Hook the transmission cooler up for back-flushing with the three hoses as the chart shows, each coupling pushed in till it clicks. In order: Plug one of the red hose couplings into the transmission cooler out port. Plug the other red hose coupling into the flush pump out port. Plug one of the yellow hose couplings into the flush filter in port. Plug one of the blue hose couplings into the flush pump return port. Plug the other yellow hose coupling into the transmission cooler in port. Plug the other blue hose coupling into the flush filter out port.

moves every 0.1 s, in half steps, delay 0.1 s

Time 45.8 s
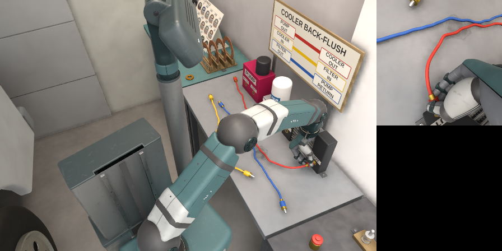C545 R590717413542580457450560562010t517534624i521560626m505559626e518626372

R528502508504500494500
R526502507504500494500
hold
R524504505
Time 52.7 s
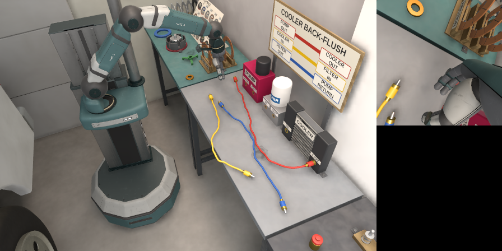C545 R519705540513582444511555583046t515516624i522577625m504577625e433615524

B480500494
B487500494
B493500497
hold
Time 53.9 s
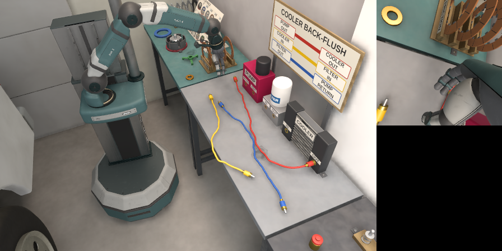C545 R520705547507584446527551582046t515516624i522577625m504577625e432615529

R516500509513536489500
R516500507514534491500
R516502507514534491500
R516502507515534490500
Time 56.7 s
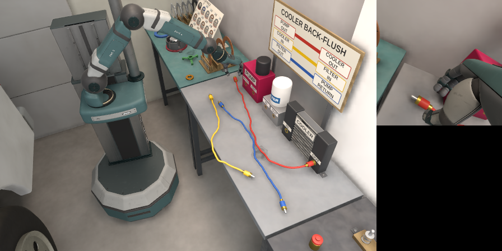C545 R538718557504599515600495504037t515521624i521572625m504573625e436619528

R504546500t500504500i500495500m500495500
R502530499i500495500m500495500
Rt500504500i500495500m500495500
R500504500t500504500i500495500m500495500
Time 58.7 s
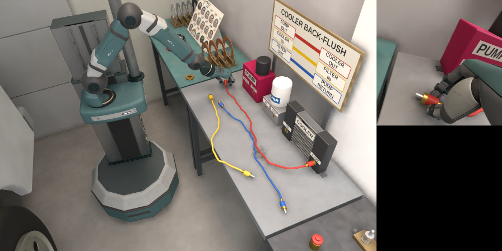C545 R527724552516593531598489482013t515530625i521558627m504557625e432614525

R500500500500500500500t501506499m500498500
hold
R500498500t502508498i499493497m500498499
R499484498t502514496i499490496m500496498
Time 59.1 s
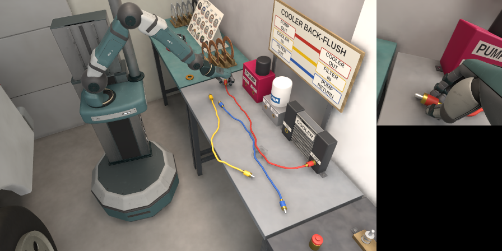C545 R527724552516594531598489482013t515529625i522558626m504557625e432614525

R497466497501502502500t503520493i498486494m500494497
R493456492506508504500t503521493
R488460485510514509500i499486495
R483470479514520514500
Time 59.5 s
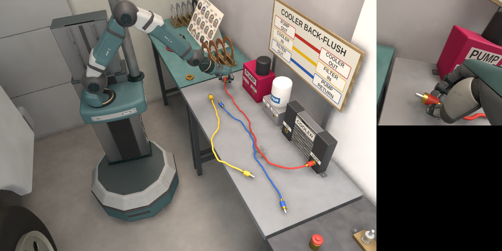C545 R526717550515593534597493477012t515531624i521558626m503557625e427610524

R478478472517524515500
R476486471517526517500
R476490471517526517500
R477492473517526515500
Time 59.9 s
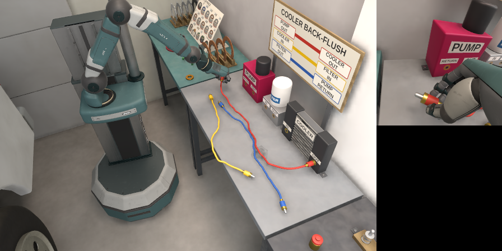C545 R522714546512590542592505462012t515531624i522557626m504557625e423608522

R476492471517528515500
R476490471517528515500
R478490470515528516500
R478492470515528516500
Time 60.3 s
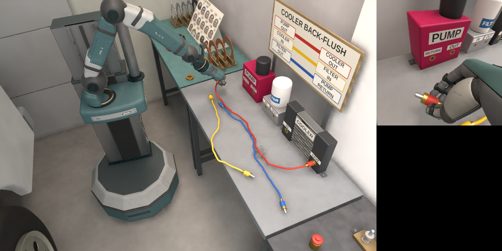C545 R516711540512586550580522444012t515531624i522557626m504557625e418604519

R479494474512526515500
R481494479511520511500
R488496485507514506500
R495496491503508503500
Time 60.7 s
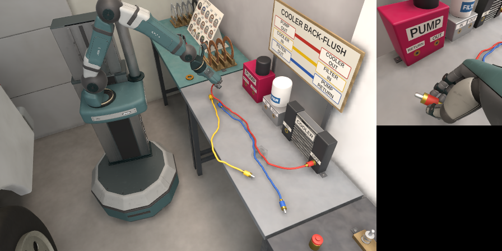C545 R513710536513583555570532435012t515531624i522557626m504557625e416603518

hold
R499500498
hold
hold
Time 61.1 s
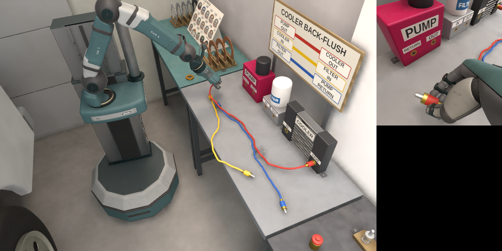C545 R513710535514582555568533434012t515531624i522557626m504557625e415603518

hold
B505500504
B514500510
B526500519
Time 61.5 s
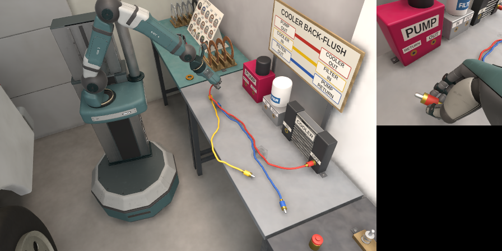C545 R513710535513582555568533435012t515531624i522557626m504557625e416603517

B537501526
R500500500 B546501533
B555502538
R500500500 B561502542
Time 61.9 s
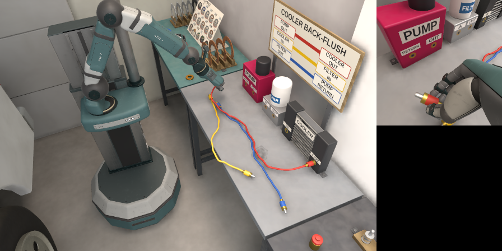C545 R516710530508582556574533441012t515531624i522557626m504557625e421603503

B567503546
B570503548
B571503549
B571503549
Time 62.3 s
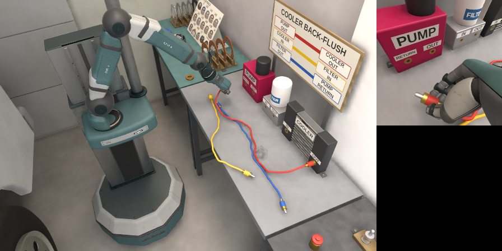C545 R522710522500582557581533452012t515531624i522557626m504557625e432603482

B569503548
B566503546
B561503542
B554502537
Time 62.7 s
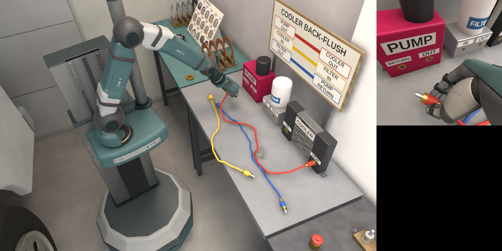C545 R529710516493582556587533463012t515531624i522557626m504557625e445603464

B545502530
B536501524
B525501517
R500498500 B514501508
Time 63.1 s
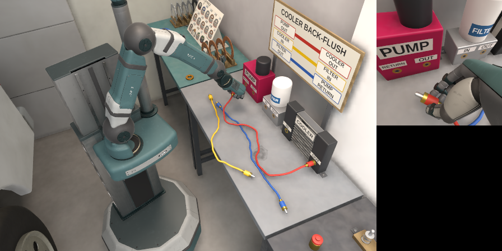C545 R533710512489582556589533469012t515531624i522557626m504557625e452603456

hold
hold
hold
hold
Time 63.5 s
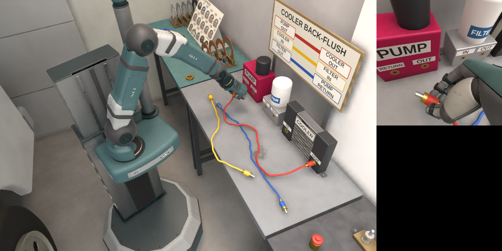C545 R534710512488582556590533470012t515531624i522558626m504557625e454603454

hold
R500502500502506504500 B500500500
R502506500503512508500
R506510498505520512500
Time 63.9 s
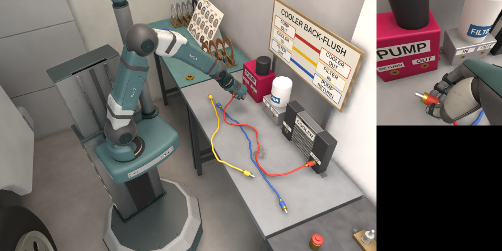C545 R534711512488581557587536467012t515531624i522558626m504557625e455603454

R506510498507524515500
R506512498507528517500
R506512500507530519500
R510512501507532519500
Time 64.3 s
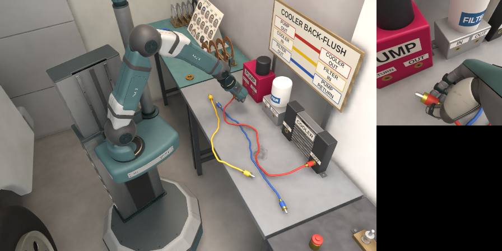C545 R536713512491577563575547453012t515531624i522557626m504557625e457605455

R510510501507530517500
R510510501505530516500
R510510501505532516500
R510510501505532516500
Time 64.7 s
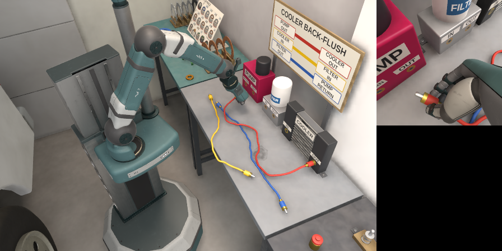C545 R538715512495574567559556442012t515531624i522557626m504557625e460606457

R510510501503532516500
R510508503503532516500
R510508505503532516500
R510506505501532514500
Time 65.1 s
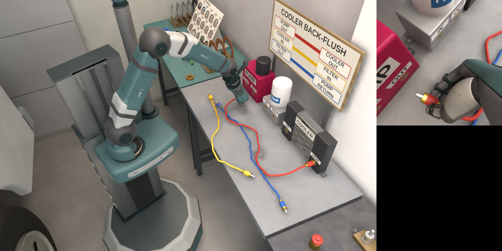C545 R540717513502572569537563432012t515531624i522557626m504557625e463609459

R510506503501530514500
R510504503501524510500
R506502502500516506500
R502502502500508504500
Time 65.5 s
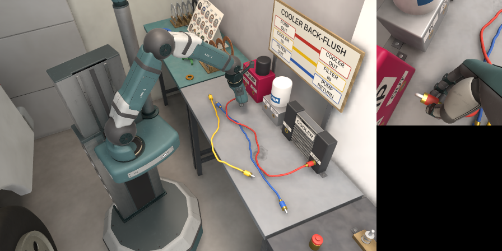C545 R542718514510572568517566427012t515531624i522557626m504557625e466612461

R500500500
hold
hold
hold
R508498503500500498500
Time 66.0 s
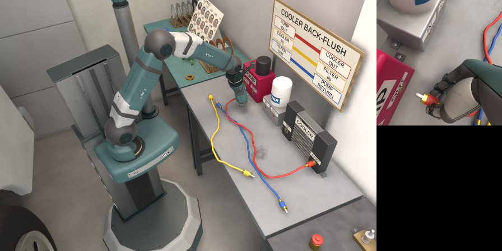C545 R543718514510573568515566427012t515531624i522557626m504557625e466612461

R514496503502500496500
R518494503502500496500
R518494503502500496500
R518496505
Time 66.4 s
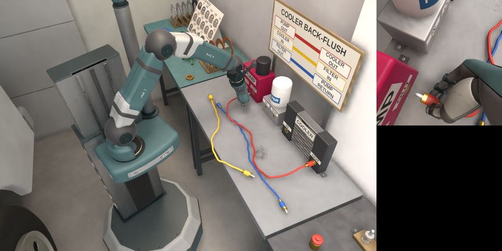C545 R545717515511572569517567428012t515531624i522557626m504557625e467613461

R516500505
R514500503
R514498503
R512498505
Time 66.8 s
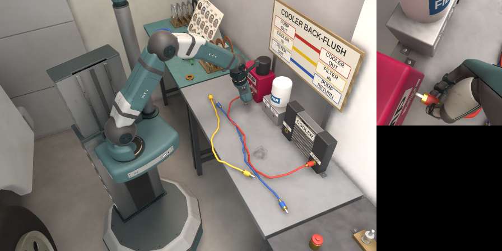C545 R549717516512571569517567428011t515531624i522557626m504557625e469614462

R512498505
R512498505
hold
hold
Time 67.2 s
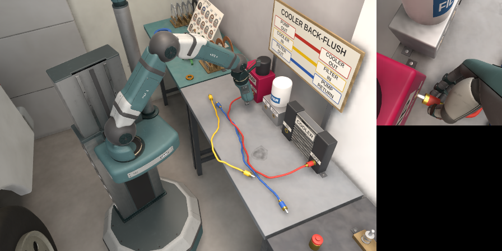C545 R549717516511572569517567428011t512532624i522558626m503558625e470615462

hold
R498498502
R490500499500502502500
R486502497497504508500
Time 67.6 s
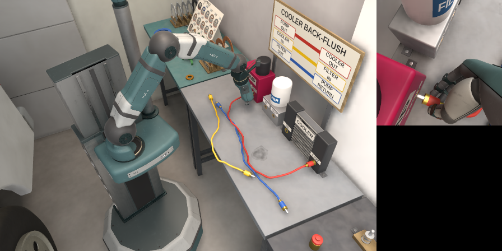C545 R549717516512572569516567428011t513531624i522558626m503558625e469615462

R486504497495506510500
R492504499497504508500t503520494i498485494m501493497
R496502500
hold
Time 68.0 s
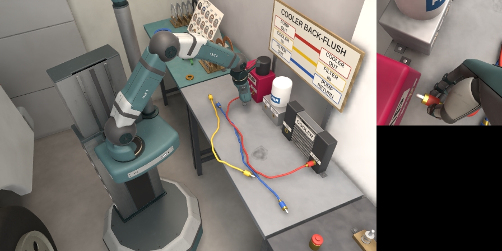C545 R547718515510574567511566426011t513531624i522557626m504558625e470615463

hold
hold
R506500500
R512502503500502500500
R516502505
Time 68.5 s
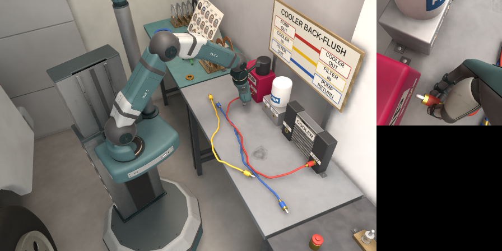C545 R547718515510574567511566426011t512531624i522557626m504558625e470615463

R516500505
R512498503
R510498503
hold
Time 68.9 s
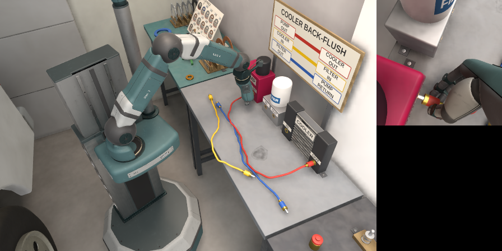C545 R550718516510574567510566425011t512531624i522557626m504558626e472617464

hold
R504498502
hold
Rt506519494i498487495
R504496500502504496500t506517495i498488496
R502494500504506494500t506516495i498489496m501493497
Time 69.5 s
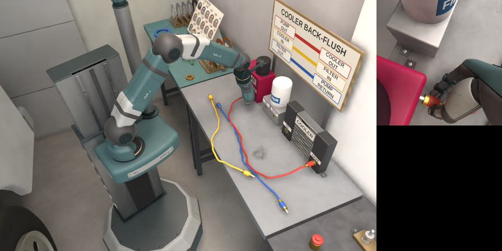C545 R550718516511574567510566426011t511531624i522557626m504558626e472617464

R506494500m501494498
R508496503t505515496
Ri499489496
R506498502t504514496
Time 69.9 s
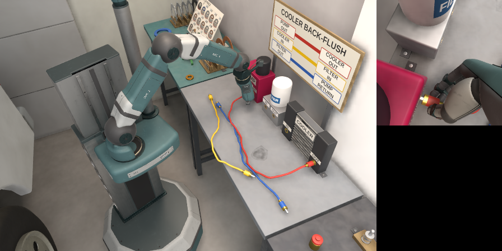C545 R551718516513572568510567426012t512531624i521557626m504558626e471617463

hold
Ri499490496
Rt505518494i499487495m500493497
R506498502t507530488i498479491m501489495
R508498503t508541479i498472485m501485492
R512498505502502498500t509541479m501484492
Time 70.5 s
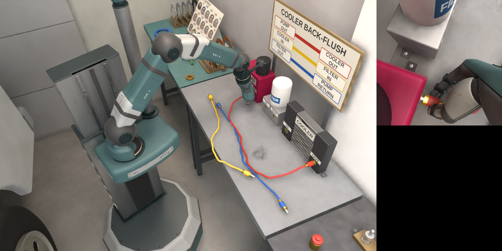C545 R551718516513573567509567426010t512532624i524556626m504558626e472617464

R515498507502502496500i494473485
R521498512502500496500t510540479i496472485
R527500514502500496500i497472485
R533500517502500494500
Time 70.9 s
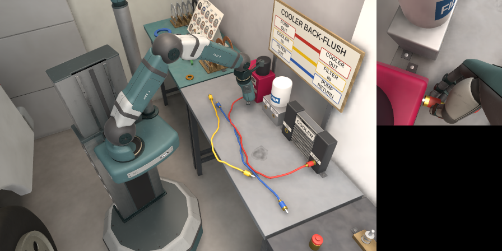C545 R552718516514572568509567426009t508534623i522555626m502560626e473618464

R537500519
hold
R519508518502500496500
hold
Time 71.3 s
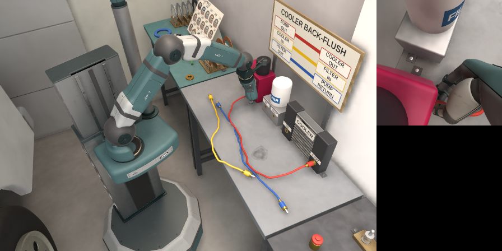C545 R555717517515572568510567427006t505536622i521552624m503561627e474619464

hold
R505508510
R494506506500498500500
R486506503
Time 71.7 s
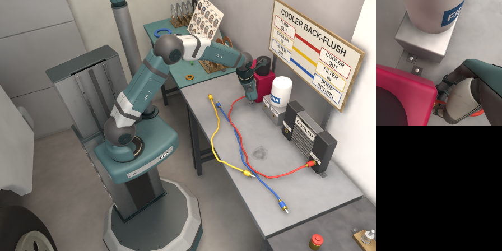C545 R555717517516571568510568427006t505536622i521552624m503561627e473618464

R480508502498498502500t511532484i498478488
Rt508525488i498486492m501484492
R487514507t507517492i499493496m501485493
Rt507511496i500496499
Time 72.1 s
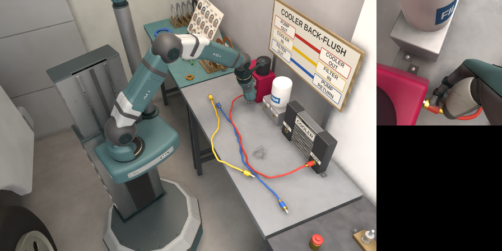C545 R553717516514572568510567427000t511551617i520539618m503556625e472617463

Rt506506498i500500501m501490496
R496504506t506504500i500501502m501491497
R498498502t505497502i501508504m501496498
R500492496500502502500t505484505i501519505m500506499
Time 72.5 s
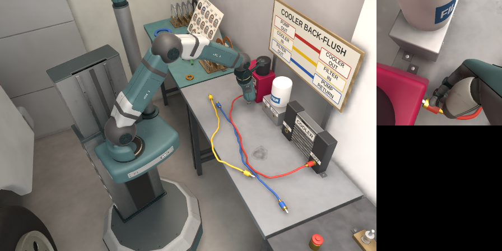C545 R552717516515572568510567427000t511550618i520539619m504556626e471616463

R496490494t504475506i502529506m500511500
R493490491500502502500t504475505i501525504m500511500
R485490491498502504500i500520503m500509500
R481492488498504506500i500507500
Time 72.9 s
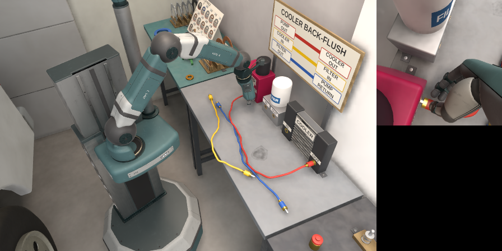C545 R551715514515572567508567426023t514528624i521566625m504566625e470615462

R479494488498504506500
R479494488498502506500
R486498497
R492508505
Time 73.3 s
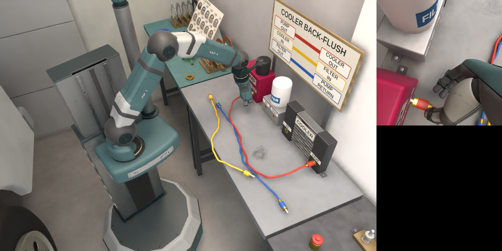C545 R548713512513574566504566425031t515524624i521570625m504570625e468613461

R495516512500498500500
R495518514500496500500
R495514512
R497510508
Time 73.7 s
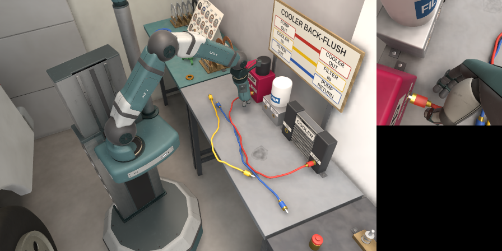C545 R546716514512574566505566425031t515524624i521570625m504570625e469614462

R498506504
hold
hold
hold
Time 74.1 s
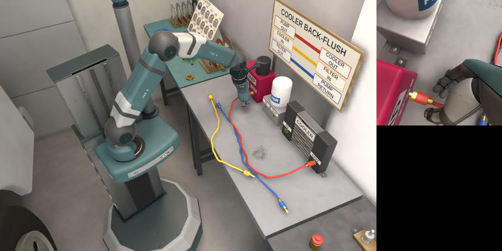C545 R546717515512574566505566425031t515524624i521570625m504570625e469615463

R500502502t500505500i500496500m500496500
R500506504
R500504504500498500500m500496500
Rt500504500i500496500m500496500
Rt500503500i500496500m500496500
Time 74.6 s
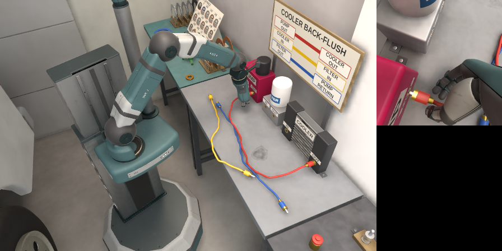C545 R546718516511574566506566425022t515529624i521566625m504565625e469615463

R500500500t500503500i500496500m500496500
Rt500503500i500496500m500496500
Rt500503500i500496500m500496500
Rt500503500i500496500m500496500
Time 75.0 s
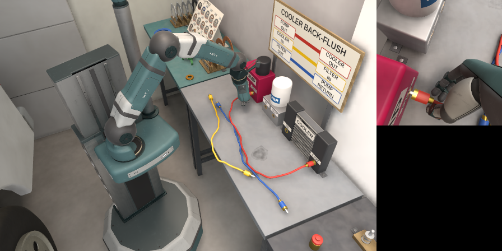C545 R546718516511574566506566425013t515532624i521560625m504560625e469615463

Rt500503500i500496500m500495500
Rt500504500i500496500m500495500
Rt500502500i500496500m500495500
Rt500499500i500495500m500495500
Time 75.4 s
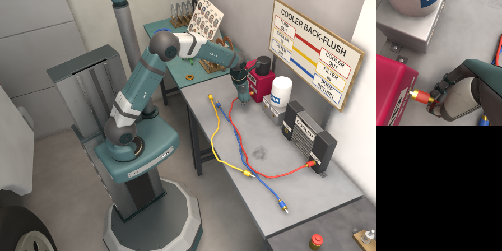C545 R546718516511574566506566425008t515534624i521557625m504556626e469615463

Ri499500500m500494500
Ri500501500m501493500
R506498500m501493499
R512498501500502500500t501507499i500495499m501497498
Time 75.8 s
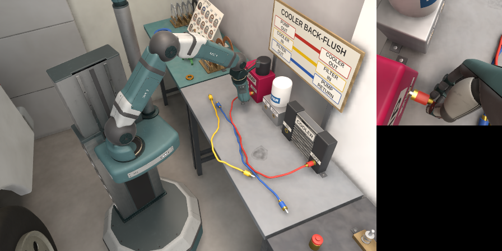C545 R546718516511574566506566425008t515531625i521556626m504552627e470615463

R518498505t502518495i499488496m500494496
R521500508502502498500t504529489i498481492m500491494
R527500510502502496500t505533486i498479490m501487493
R531500513
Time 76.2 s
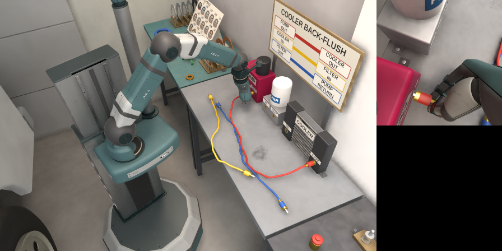C545 R548718516512574566506566425004t513535624i518554625m503553626e471617464

R525502510502500498500i501479490
hold
hold
R513502509502502498500
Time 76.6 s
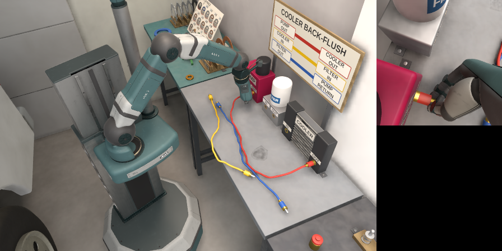C545 R548718516512574566506566425004t514535624i521554625m507553626e471617464

R502500504500502500500
R494500502
R490500499500500502500
R492500497
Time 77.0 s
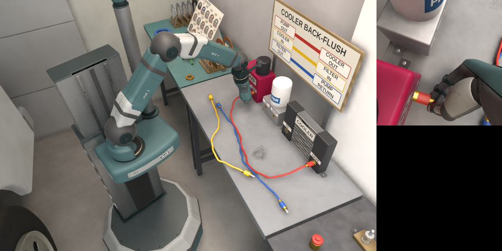C545 R548718516512574566505566425004t515535624i522553625m508553627e470616463

hold
hold
hold
Rt502520492i498490495m497494496
R496500500t501499499i500509500m498510499
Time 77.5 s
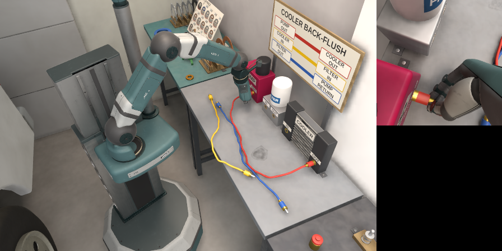C545 R548718516512574566505566425004t515535624i522553625m507553627e470616463

R496498498t500484500i501522501m499522499
R493486485t500480500i500520500m498522499
R492472473500498498500t500481500i500518500m498517499
R488466471500488494500t500492500i499507499m498507499
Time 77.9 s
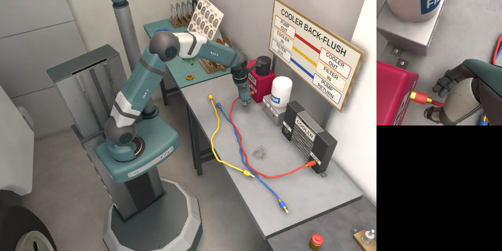C545 R547716514512574566505566425037t515521624i522572626m505573626e470615463

R484468475501478490500m500502500
R484472481499470488500
R483476485499466488500t500501500
R485480489497466486500
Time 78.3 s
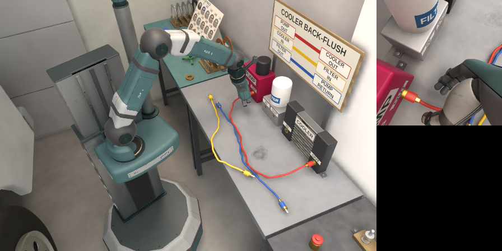C545 R543709509505574568525565428046t515516624i521577625m504577625e463608457

R485482493497466486500
R482484495497466486500
R480488496497464486500
R480492498495464484500
